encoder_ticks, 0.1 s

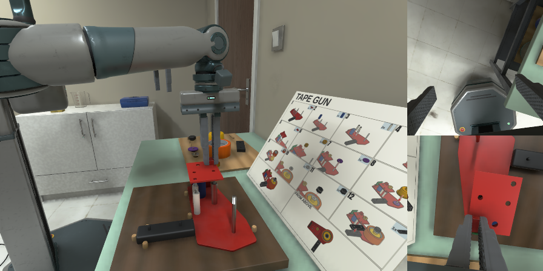R joints 118 103 -113 98 -96 95 113, 352 -724 124, 0 -1 -100, -89 46 0, 11. L joints 97 14 -85 92 -83 96 -101, 590 -12 240, 0 0 -100, 0 -100 0, 128. Torso joints 686. Base. Camera 57 -1098 334, 57 77 -30, 80 -60 -3
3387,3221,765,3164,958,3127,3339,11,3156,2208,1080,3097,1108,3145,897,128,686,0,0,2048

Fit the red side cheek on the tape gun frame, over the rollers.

3382,3216,754,3153,963,3114,3334,0,3156,2208,1080,3097,1108,3145,897,128,686,0,0,2048
